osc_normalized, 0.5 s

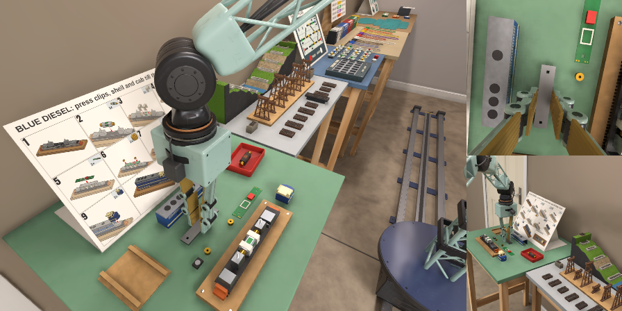R 755 -739 28, 0 0 -100, 0 100 0, 23. Camera 1024 -483 505, -66 -42 -62, -54 84 1

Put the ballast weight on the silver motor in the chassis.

[0.002, 0.447, 0.379, 0.000, 0.000, 0.000, 0.82]
